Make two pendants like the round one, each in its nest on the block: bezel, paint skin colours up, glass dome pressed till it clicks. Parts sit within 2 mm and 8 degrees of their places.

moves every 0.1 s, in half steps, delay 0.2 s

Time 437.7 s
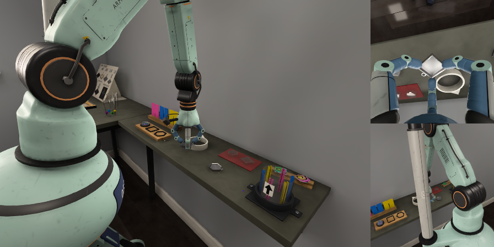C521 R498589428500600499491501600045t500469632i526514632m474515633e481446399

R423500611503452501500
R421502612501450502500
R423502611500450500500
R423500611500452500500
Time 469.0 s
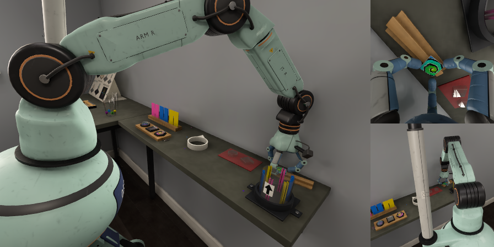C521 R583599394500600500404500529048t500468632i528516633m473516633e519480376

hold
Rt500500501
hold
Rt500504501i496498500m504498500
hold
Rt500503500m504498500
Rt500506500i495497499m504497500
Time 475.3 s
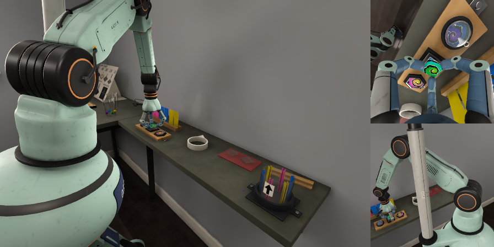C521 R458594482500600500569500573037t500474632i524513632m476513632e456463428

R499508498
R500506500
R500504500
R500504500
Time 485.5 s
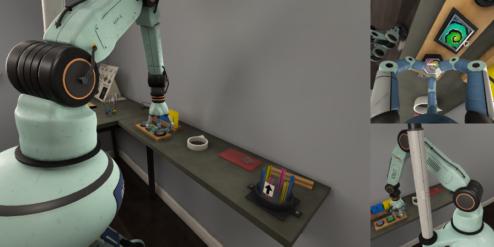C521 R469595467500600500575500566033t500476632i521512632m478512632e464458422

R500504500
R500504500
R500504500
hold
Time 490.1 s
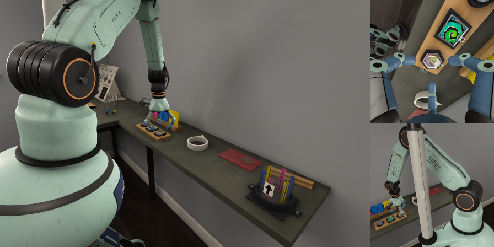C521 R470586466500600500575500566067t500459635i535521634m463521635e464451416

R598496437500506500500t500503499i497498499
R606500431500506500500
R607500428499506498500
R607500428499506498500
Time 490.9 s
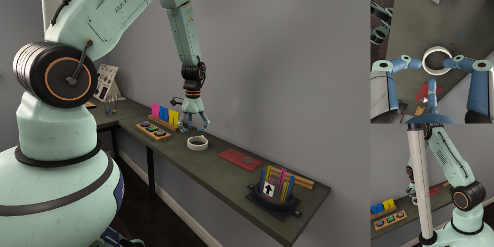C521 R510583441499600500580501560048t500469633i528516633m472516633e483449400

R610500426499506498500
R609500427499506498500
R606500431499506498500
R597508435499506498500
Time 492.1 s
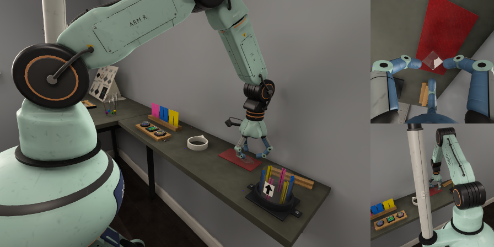C521 R560594410499600500585501553048t500469633i528516633m472516633e509466385

R498500501
R499508503
R499516503
R501516502
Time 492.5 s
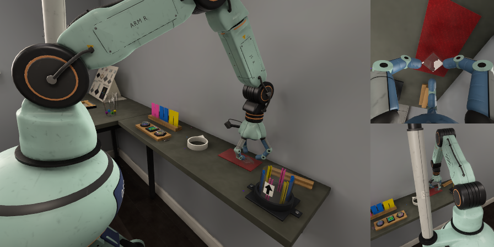C521 R560595410500600500585500553048t500469633i528516633m472516633e509467385

R500512500
R500512500
R500512500
R500510500
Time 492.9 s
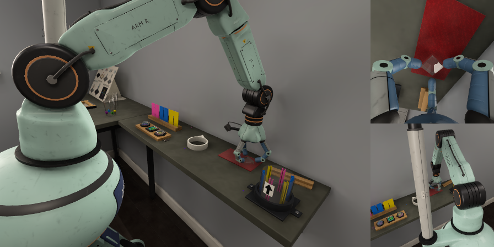C521 R560599410500600500585501553048t500469633i528516633m472516633e510469386

R500510500
hold
hold
hold
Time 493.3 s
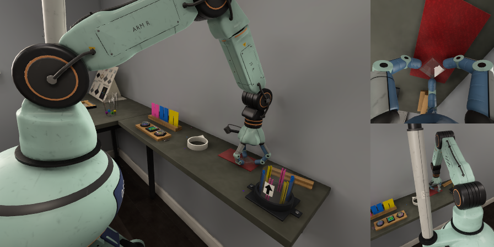C521 R560601410500600500585500553048t500469633i528516633m472516633e511471386

Rt500503500i496498500m505497500
hold
Ri495498500
Ri499500500m500501500
Rt500499499i497499498m503499498
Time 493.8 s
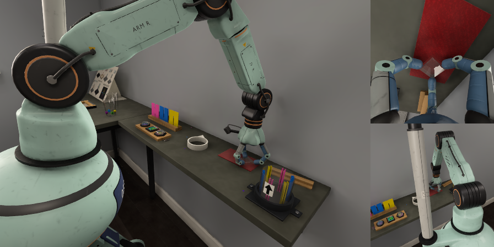C521 R560601410500600500585500553042t500471633i525514633m475514633e511471386

Rt500501499i494497497m506497497
Rt500502499i493496497m507496497
Ri493497497m507496497
hold
Rt500503499
hold
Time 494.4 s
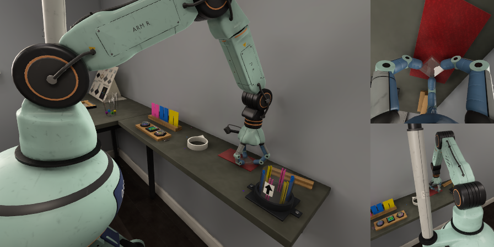C521 R560601410500600499585500553040t500470633i524513632m475513632e511471386

Rm507498497
hold
R500494500502500499500
R500484500
R496466502
R491444505
R474442518500496500500
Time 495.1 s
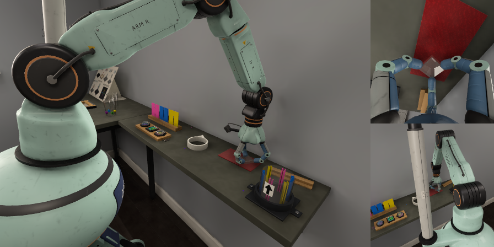C521 R560599410500600500585500553040t500471633i524513632m476513632e510469386

R450462538500492500500
R426484557500490500500
R407494572500488500500
R398498576501488502500
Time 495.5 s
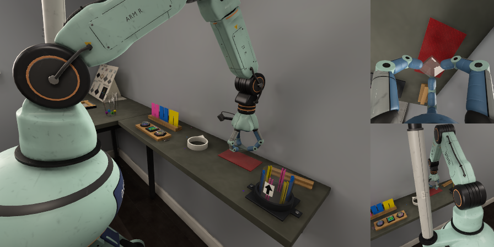C521 R549589418501600500582499557040t500471633i524513632m476513632e502459389

R396500577501488502500
R396500577501488502500
R394500578501488502500
R396500577500488500500
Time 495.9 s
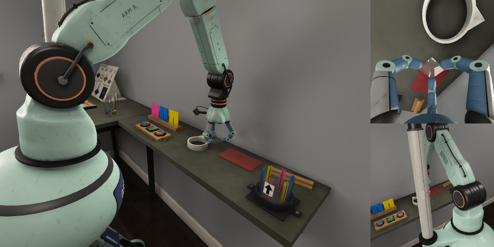C521 R529588432501600500577499563040t500471633i524513632m476513632e494455396

R396500577500488500500
R392500579501488502500
R394500578501488502500
R394500578501486502500
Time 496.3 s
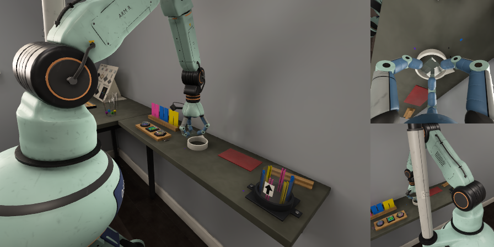C521 R505588449501600500571499570040t500471633i524513632m476513632e483453406

R395500575501488502500
R395500575501488502500
R395500580501488502500
R402500572501488502500
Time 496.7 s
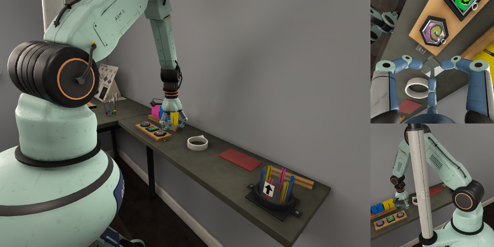C521 R481588465501600500564499577040t500471633i524513632m476513632e470454416

R415500563501488502500t500503498
R439506543501492502500
R466516525501496502500
R488524511
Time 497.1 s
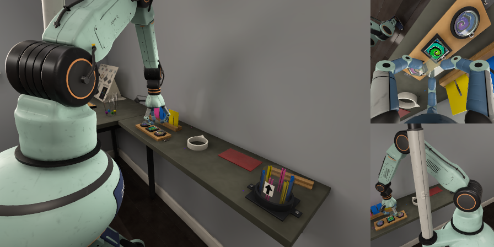C521 R461588479501600500557500582040t500471633i524513632m476514632e458458424

R497524504
R500518500m506497497
hold
hold
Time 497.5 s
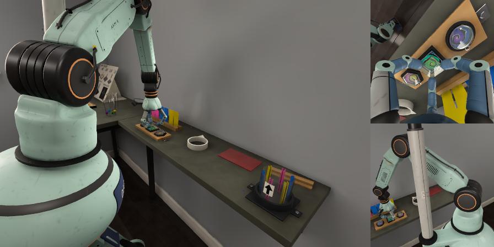C521 R458593481500600500556500583040t500471632i524513632m476514632e456462428

hold
R500502500
R500504500
R500506500
R502508499
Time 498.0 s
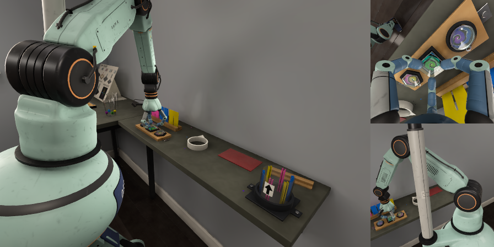C521 R458594481500600500556500583040t500471632i524513632m476513632e456462428

R502508499
hold
R500504500
hold
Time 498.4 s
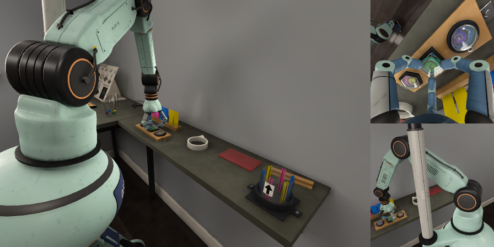C521 R458596481500600500556500583040t500471632i524513632m476513632e457464429

R500504500
R500504500
hold
hold
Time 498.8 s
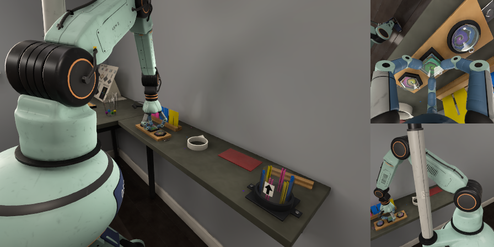C521 R458597481500600500556500583040t500471632i524513632m475513632e457464429

hold
Rt500501500i497499499m503499499
Rt500500499i499500500m501500500
Rt500498500i502501500m498501500
Rt500497500i502501500m498501500
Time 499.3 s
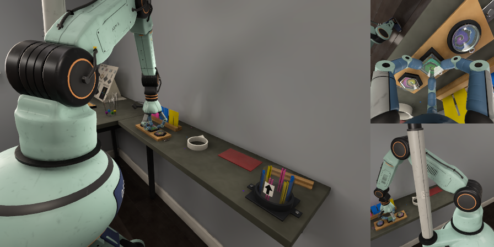C521 R458597481500600500556500583041t500470632i524513633m475514632e457464429

hold
R500502500t500499500
R500500500i501501500m499501500
R500494500
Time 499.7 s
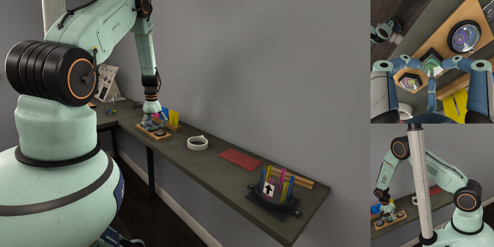C521 R458597481500600500556500583046t500468632i526514633m473515632e457464429

R500488500t500501500i501501500
R500484500
R499486498i500501500
Ri500501500
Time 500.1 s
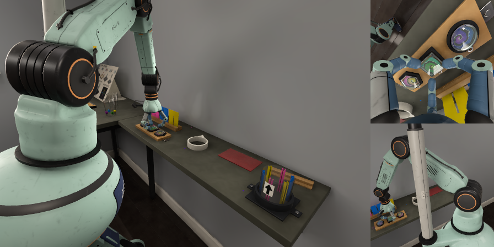C521 R458595481500600500556500583047t500468632i527515633m473515633e457463429

hold
R501500502
hold
Rt500511500i490494500m510495500
hold
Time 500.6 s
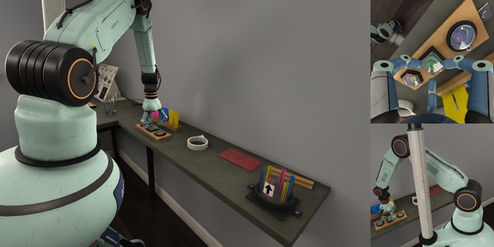C521 R458594481500600500556500583047t500468632i527516633m472515633e456462428

Rt500510500i489494500m511494500
Rt500501499i497498498m503498498
Rt500507496i490494493m510494493
Rt500501500i497498500m503498500
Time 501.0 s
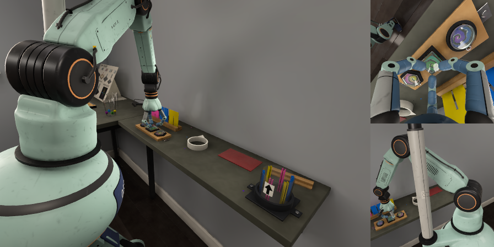C521 R458594481500600500556500583026t500479632i518510633m481511633e456462428

Rt500502502
Rt500501502
Rt500506497i492495495m508496495
R500506500t500502500i501500500m500500501
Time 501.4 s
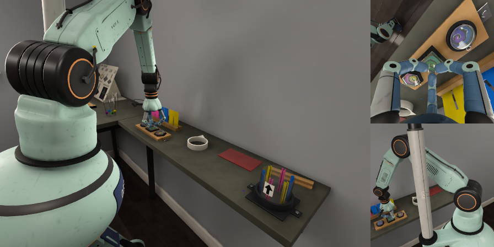C521 R458594481500600500556500583016t500482632i513507631m487508631e456462428

R500512500i502501501m499501501
R500514500
R500516500
R500520500m497501502
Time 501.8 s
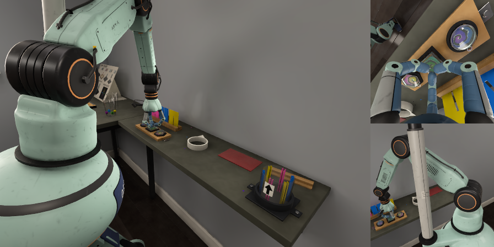C521 R458595481500600500556500583011t500485631i511506631m489507631e457463428

R500522500t500497503i503502503m497502503
R500522500t500497504i504503504m496502503
R500524500i503502503m497502503
R500526500t500500502i499500501m501499501
Rt500502500i496498498m505498498
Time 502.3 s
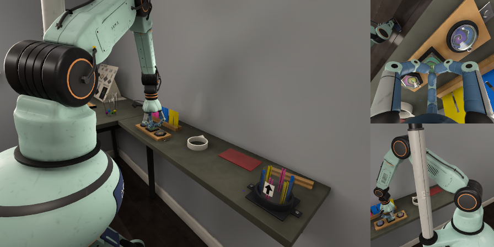C521 R458595481500600501556500583012t500486630i512506630m488507630e457463429

Rt500504499i493496496m508496496
hold
R499520498499500498500t500500503i497499501m502498501
Rt500499504i499500502m501499502
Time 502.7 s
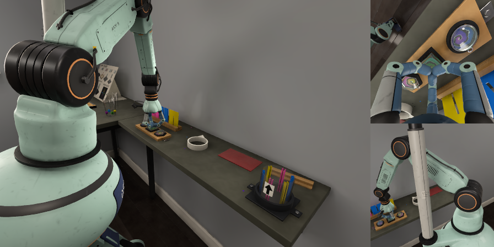C521 R458596482500600501556500583002t500490626i508504626m493505626e457464429

Rt500498504i500501503m500500503
R499512498t500496505i502502504m498501504
R499500498498500501500t500488508i511507508m489506508
R499480498t500479511i521513512m478512512
R499460498t500476510i524514511m476514511
